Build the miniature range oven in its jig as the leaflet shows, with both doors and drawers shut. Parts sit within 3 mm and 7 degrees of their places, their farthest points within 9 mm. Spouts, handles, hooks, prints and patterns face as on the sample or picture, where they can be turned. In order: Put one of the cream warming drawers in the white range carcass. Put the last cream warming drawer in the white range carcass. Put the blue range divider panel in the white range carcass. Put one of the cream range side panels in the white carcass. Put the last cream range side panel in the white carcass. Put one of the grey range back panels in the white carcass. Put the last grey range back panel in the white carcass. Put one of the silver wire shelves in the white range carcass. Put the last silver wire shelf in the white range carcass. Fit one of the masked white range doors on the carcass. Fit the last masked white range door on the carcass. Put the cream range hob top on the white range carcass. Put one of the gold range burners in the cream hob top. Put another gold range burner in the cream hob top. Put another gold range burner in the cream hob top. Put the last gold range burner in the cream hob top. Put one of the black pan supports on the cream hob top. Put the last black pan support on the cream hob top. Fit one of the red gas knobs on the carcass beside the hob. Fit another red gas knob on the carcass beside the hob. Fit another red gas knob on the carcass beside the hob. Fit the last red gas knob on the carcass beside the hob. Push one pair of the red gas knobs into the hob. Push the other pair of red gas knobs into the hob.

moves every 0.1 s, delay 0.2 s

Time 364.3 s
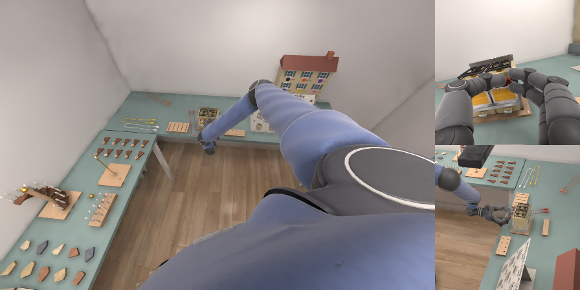C553 R492703459510500599595529490003t500486659i515510659m485513660e545599390

hold
hold
hold
R500498500
hold
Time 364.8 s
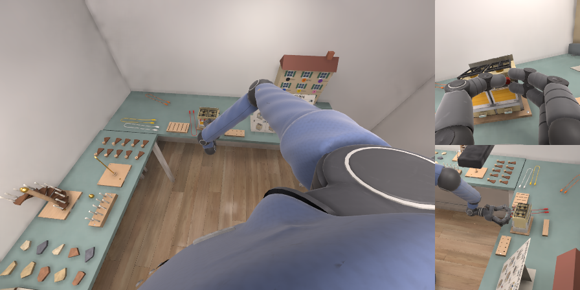C553 R492703459510500599595529490003t500486659i515510659m485513660e545599390

R500498501
hold
R499498499t500501499
Rt500501500m500499500
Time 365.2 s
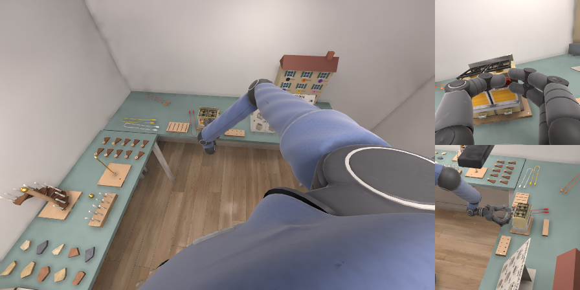C553 R492703460510500599595529490003t500486659i515510659m485514660e544598390

Rt500499500i500501500m500501500
Rt500498500i500503500m500502500
Rt500496500i500504500m500504500
Rt500497500i500504500m500502500
